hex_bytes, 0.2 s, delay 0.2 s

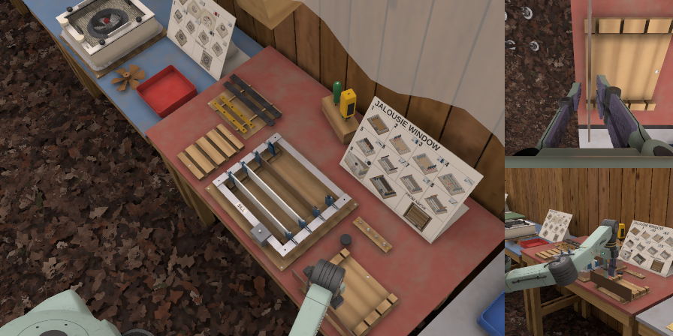R 43 1398 388, 0 100 0, 77 0 63, 24. Base. Camera 1520, -11 85 52, 99 12 0

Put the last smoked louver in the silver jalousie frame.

80280088F800800800CC2800800800
